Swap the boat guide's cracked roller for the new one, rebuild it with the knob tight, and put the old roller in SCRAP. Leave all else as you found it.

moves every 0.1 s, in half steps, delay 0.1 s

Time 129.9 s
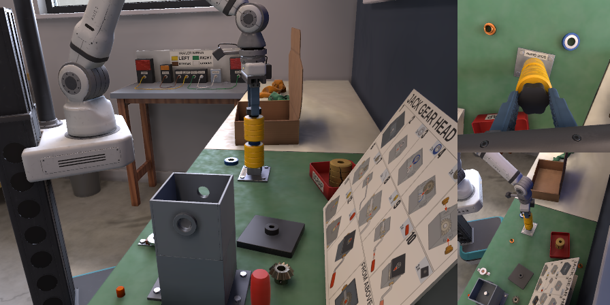C520 R512562492500600500501500600039e437454517

R503500499498618499500
R501500498501620498500
R500500500501622498500
R500500500500622500500
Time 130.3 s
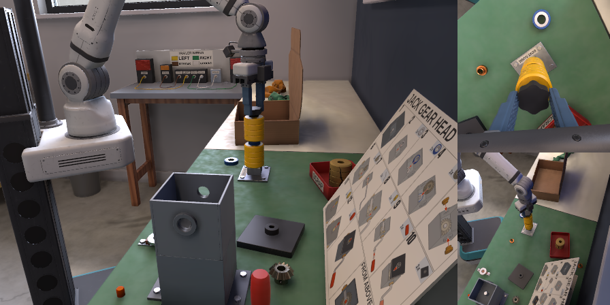C520 R513562492500600500574500568040e437455517

R500500500500622500500
R501500503501616498500
R501500503501586498500
R502500501500554500500
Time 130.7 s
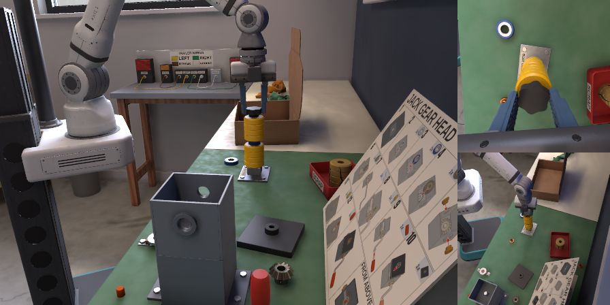C520 R512562492500600500600500494040e437454517

R502500501500526500500
hold
hold
R502500501501502498524
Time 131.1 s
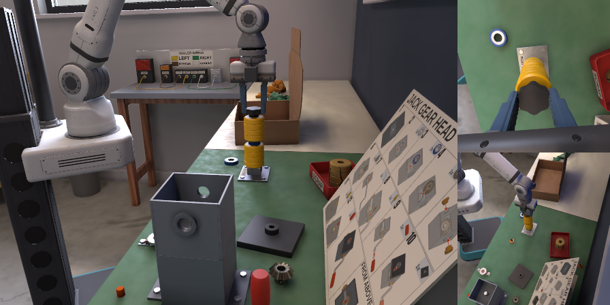C520 R512562492500600500598500479039e437455517

hold
hold
R500500500500502500500
hold
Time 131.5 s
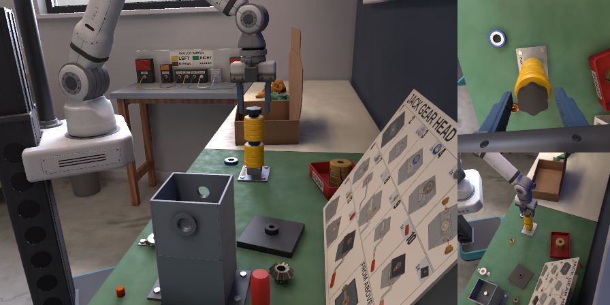C520 R513562492500600500598500478061e437454517

hold
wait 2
R498480499
R497458501500500500517
R486442503498500495500
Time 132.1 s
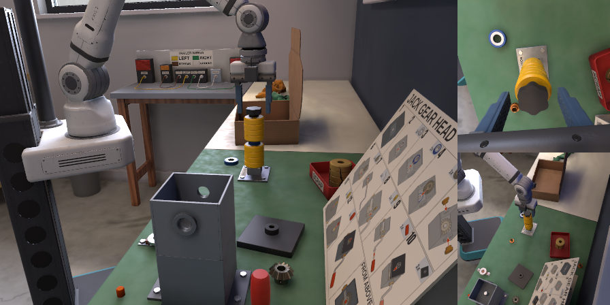C520 R513561492500600500598500478063e436454517

R470442509495500487500
R447456517492500477500
R429472524491500470500
R425482525490500468500
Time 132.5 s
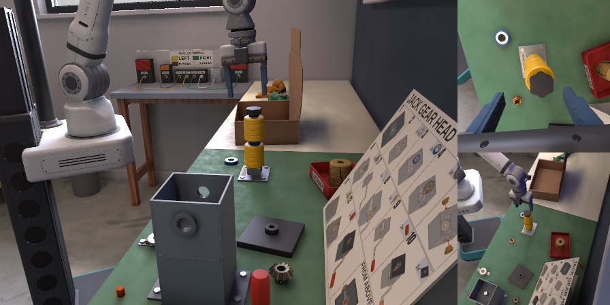C520 R507550494509600497597491478080e423448522

R432486523489500469500
R449490518492500477500
R468494510495500485500
R486498503
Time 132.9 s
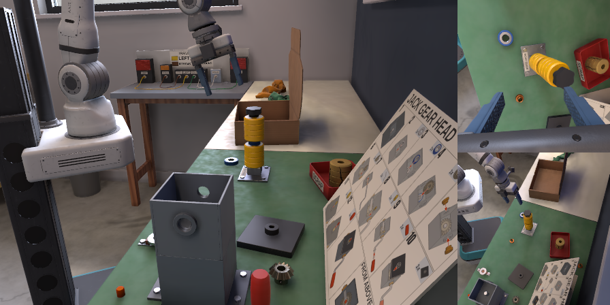C520 R493547499530595490593469479080e401442529

hold
hold
hold
R500498500
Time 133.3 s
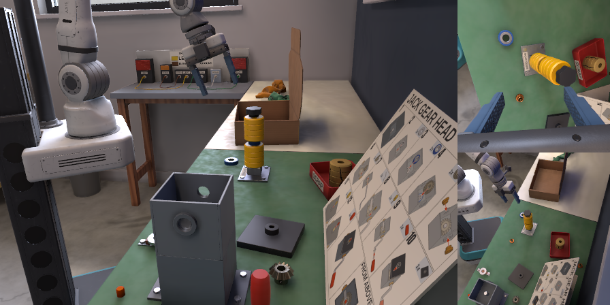C520 R491547499533594489592466480080e397441530

hold
hold
hold
hold
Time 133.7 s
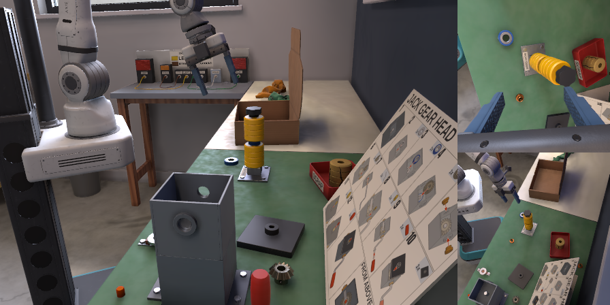C520 R491547499532594489592466480080e397441530

hold
hold
hold
hold
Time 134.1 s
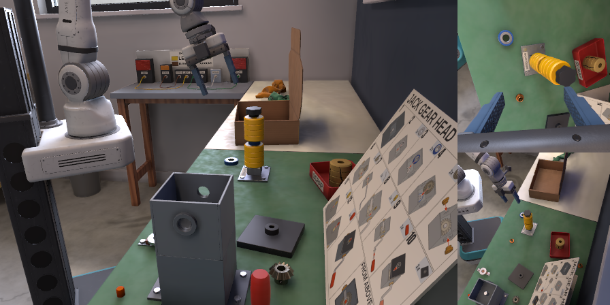C520 R491547499532594489592466480080e397441530

hold
hold
hold
hold
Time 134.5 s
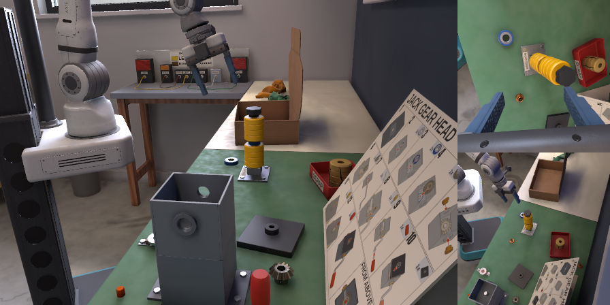C520 R491547499532594489592466480080e397441530

done
